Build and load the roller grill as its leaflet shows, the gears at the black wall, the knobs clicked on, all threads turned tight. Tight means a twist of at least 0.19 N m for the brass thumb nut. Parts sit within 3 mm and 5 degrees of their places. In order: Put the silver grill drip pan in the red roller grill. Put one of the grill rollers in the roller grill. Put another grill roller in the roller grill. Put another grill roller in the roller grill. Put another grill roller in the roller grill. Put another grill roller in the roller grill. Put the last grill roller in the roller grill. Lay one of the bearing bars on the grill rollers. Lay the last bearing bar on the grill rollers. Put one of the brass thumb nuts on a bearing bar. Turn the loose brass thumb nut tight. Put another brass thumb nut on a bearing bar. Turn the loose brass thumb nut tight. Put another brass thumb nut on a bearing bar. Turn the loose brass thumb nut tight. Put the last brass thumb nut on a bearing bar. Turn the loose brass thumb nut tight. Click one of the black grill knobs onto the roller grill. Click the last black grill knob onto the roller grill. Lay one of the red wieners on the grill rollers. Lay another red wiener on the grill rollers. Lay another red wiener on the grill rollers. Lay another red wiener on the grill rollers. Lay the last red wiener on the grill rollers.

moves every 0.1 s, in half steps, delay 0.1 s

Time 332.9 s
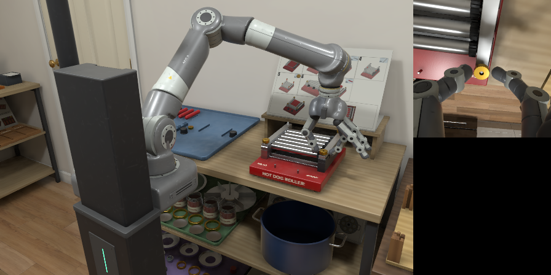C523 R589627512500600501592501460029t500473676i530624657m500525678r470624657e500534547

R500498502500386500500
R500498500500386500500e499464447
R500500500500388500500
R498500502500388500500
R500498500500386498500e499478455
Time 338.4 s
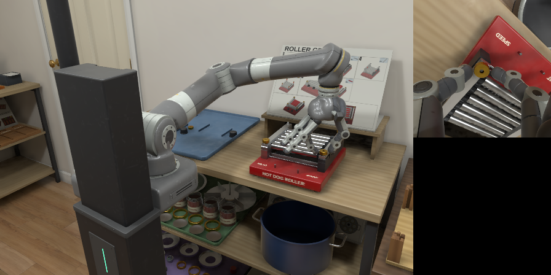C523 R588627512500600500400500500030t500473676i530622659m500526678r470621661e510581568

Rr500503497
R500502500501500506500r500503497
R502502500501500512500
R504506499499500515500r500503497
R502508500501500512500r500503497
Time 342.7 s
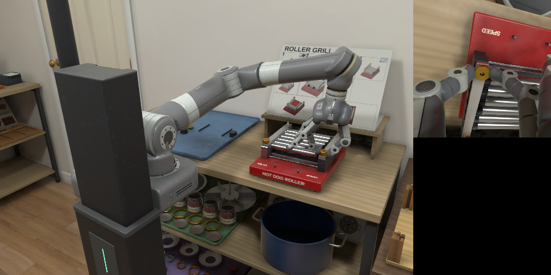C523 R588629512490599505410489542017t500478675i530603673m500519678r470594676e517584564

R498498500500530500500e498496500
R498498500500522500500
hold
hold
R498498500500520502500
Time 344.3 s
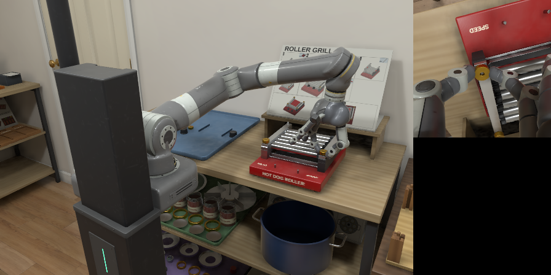C523 R588629512494599509436489576018t500478675i530603673m500519678r470594676e517584564

R498498502500534502500
R498498500500524500500
R498498500500510500500
hold
hold
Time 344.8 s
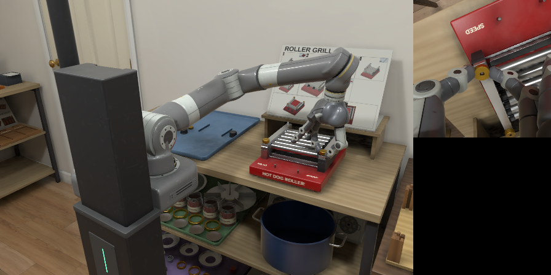C523 R588629512494599509448489585018t500478675i530603673m500519678r470594676e517586564

R496498501500520500500
R496498501500534500500
R496498501500526500500
hold
hold
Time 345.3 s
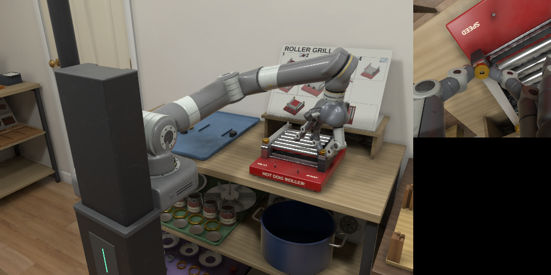C523 R589629512496599510461489591018t500477675i530603673m500519678r470594676e517589564

Rt500522491i500504498m500469484
Rt500507498i500501499m500489496
Rt500499500i500501500m500501500
Rt500498500i500499501m500502500
Rt500498499i500496503m500504500
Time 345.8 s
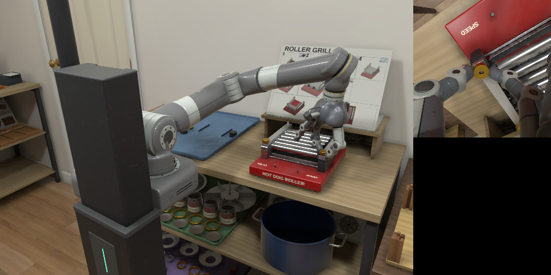C523 R589629512496599510461489592022t500475676i530604673m500520678r470594676e517589564

Rt500498499m500503500
R500500500i500502499m500504500r500504498
Rt500499500i500505497
hold
R500500500500490500500
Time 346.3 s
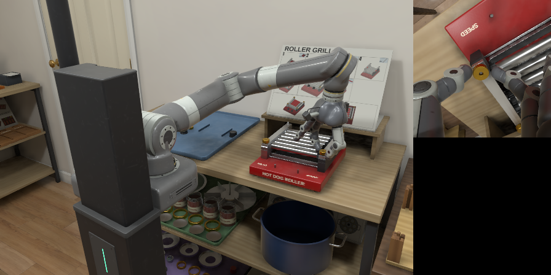C523 R588629512496599510462489592029t500472675i530604673m500525678r470597675e517589564

R500500500500476500500i500508494r500510495
R500500500500458500500i500508494r500518490
R500498500500444500500i500514490r500517490
R500500500500436500500r500514490
R500500500500434500500r500511492
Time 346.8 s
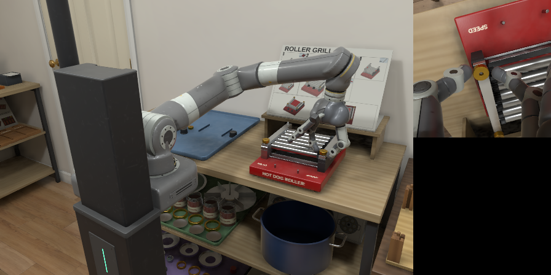C523 R588629512493599508432489572030t500472676i530612668m500525678r470614665e516583564

R500498502500434500500i500505496r500508493
R500498500500434500500i500505496r500505496
R500500500500436498500i500505496
R500500502498442498500i500505496r500505496
R498498502498456500500i500505496r500504496
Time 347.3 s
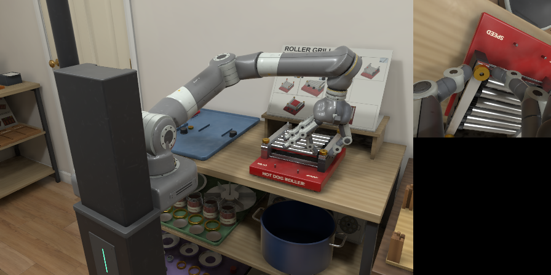C523 R588629512489599503402489518030t500472676i530621661m500525678r470622660e514572563

R498498500500472500500r500502498
R500500498500488500500
Ri500502498
hold
hold
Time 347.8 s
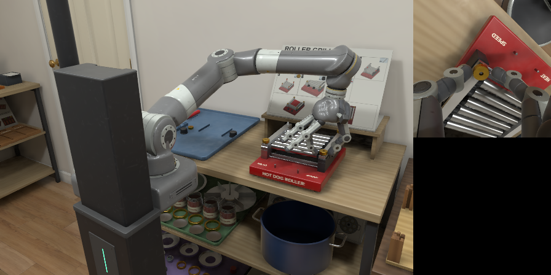C523 R588629512489599500401489500030t500472676i530623659m500525678r470625657e512569563

Rt500504500i500502498m500496500
R502500500m500495500
Rt500504500
Rt500504500m500495500
Rt500499500m500495500
Rt500509497i500501499m500485495r500497503
Rt500519492i500498502m500471486r500493506
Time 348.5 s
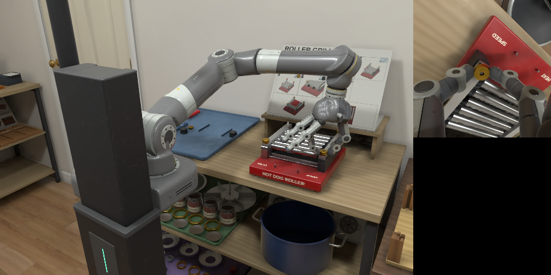C523 R588629512489599500401489500022t500475676i530622660m500520679r470625657e512569563

Rt500528487i500494505m500461477r500493506
Ri500492506m500462478r500492506
Rt500527488i500491507m500461478r500492506
R500498500500502500500i500493505r500492506
R500498500500516500500i500493505r500492505
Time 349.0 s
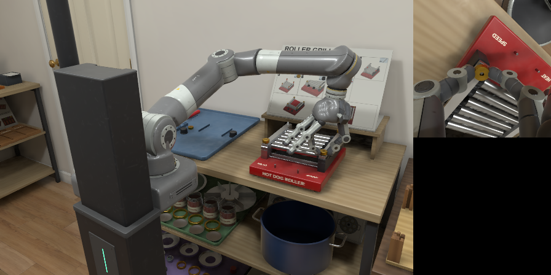C523 R588629512489599500401489500017t500478675i530613667m500518677r470614666e512569563

R500498500500528500500i500496502r500492505
R500498500500522500500i500497502r500492505
Ri500498501m500460478r500492505
Ri500495503r500493504
Ri500497502r500496502
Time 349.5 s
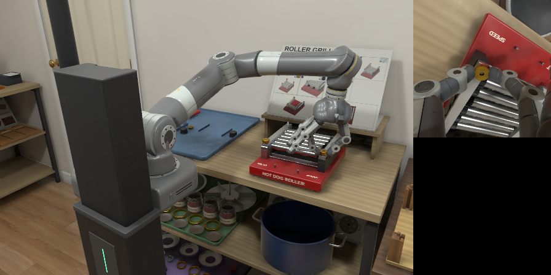C523 R588629512489599502402489514017t500478675i530607671m500519677r470602673e513571563

R500498500500504500500i500497502
R500498500500518500500i500498501r500498501
R500498500500532500500i500499500
R500498500500524500500
R500498500500510500500i500499500
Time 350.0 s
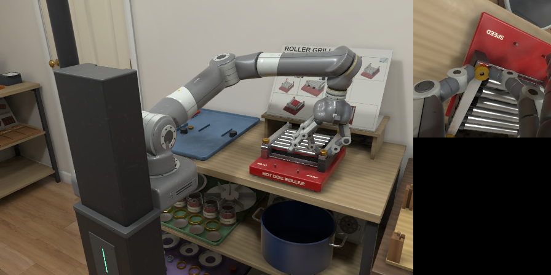C523 R588629512490599503404489527018t500478675i530602673m500519678r470598675e514573563

Ri500497502r500499500
Ri500496502
R500500500500506500500
R500500500500520500500i500499500r500498501
R500498500500532500500i500498500
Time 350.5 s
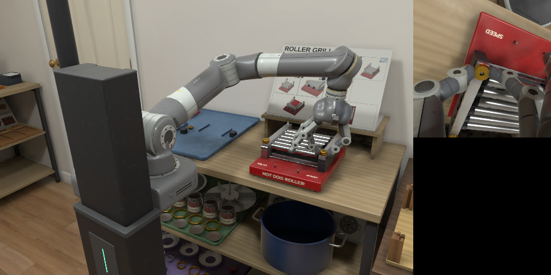C523 R588629512490599504405489530018t500478675i530598675m500519678r470597676e514573563

R500498498500524500500
Ri500496501
hold
R497500495498502500500
hold
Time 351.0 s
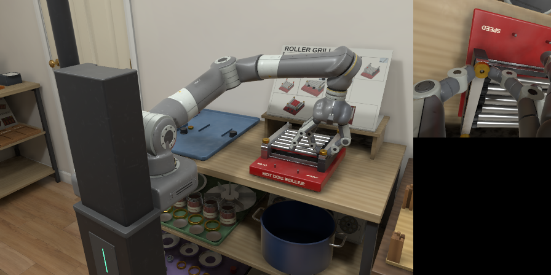C523 R589629513491599506410489542016t500478675i530595676m500518678r470595677e514575563

R496498493
R496498493500502500500
R496498493500516500500
R496498493498530502500
R496498493498522502500
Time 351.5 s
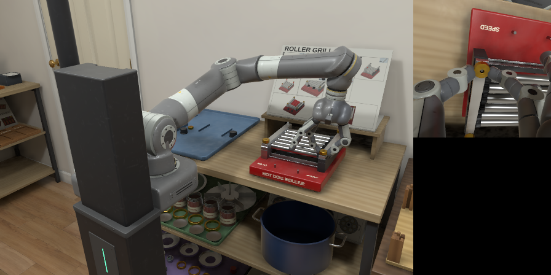C523 R589629513491599507415489552016t500478675i530594676m500517677r470595677e515577563

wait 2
Rt500520492m500470485
R494498491t500507498m500489496
Rt500499500m500501500
Rt500498500m500502500
Rt500497500m500503500
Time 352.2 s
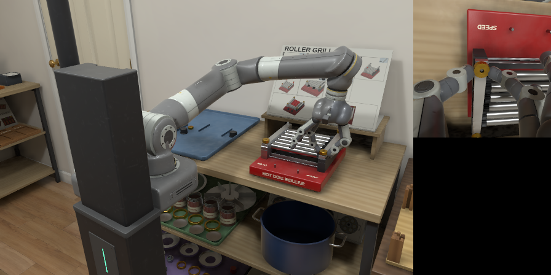C523 R589629513491599507417489555020t500476675i530594676m500519678r470595677e515577563

Rt500497499m500503499
Rt500493500i500514493m500507500r500514492
Ri500517491m500508499r500517491
Rt500497501i500521488m500505500r500517490
Ri500515490m500502500r500516489
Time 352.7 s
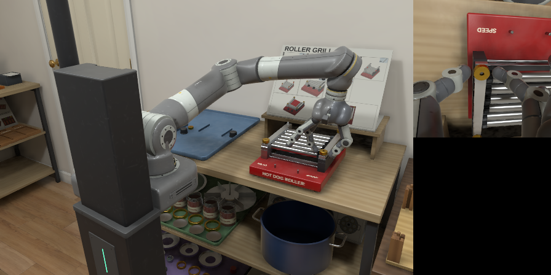C523 R588629512491599506417489555035t500469675i530607669m500527678r470609669e515577563

R500498500i500512491
R500486500500494500500i500509493r500510492
R500474500500484498500r500506495
R498466500497468497500
R498464502496454493500
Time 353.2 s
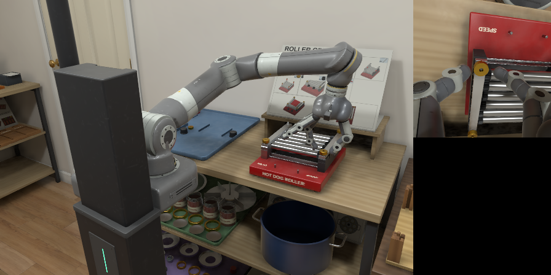C523 R588625512491599505413490548036t500470676i530624657m500528678r470623659e515574563

R498466502498444488500e471468508
R498472500498444488500
R500480502498456490500
R500486500498472492500
R500494500499486496500
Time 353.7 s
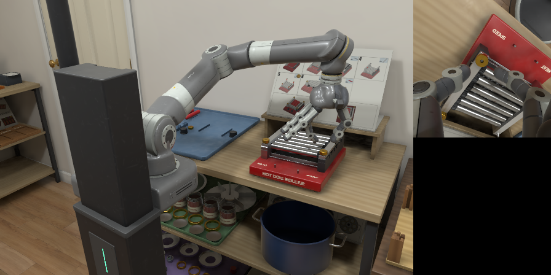C523 R588617512499600501400499504036t500470676i530624657m500528678r470623658e508565564

R500498500
hold
hold
R488500513500496500500
R475500528500490500500
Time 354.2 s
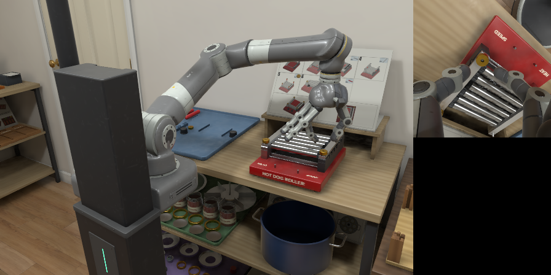C523 R588617512500600500400500499036t500470676i530624657m500528678r470623658e506564565

R459500546500482500500
R445500559500476500500
R432502574498470500500
R422504584498466500500
R419506589500466502500
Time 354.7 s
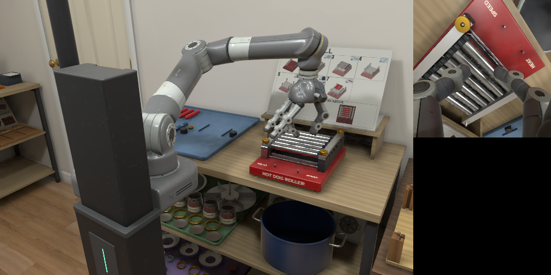C523 R572618531501600500403501474036t500470676i530624657m500528678r470623658e484561575

R419506589500466502500e396498522
R420508587500464502500e397504518
R419512589500464502500e398504511
R421514588500466502500e400500503
R420514587498466502500e403504498
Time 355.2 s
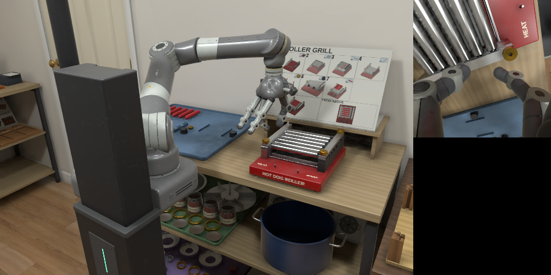C523 R552620553501600500416501446036t500470676i530624657m500528678r470623658e460562580

R420514587500464502500
R421516588500464502500
R420518587500466502500
R420518587500466502500
R421518588500464502500
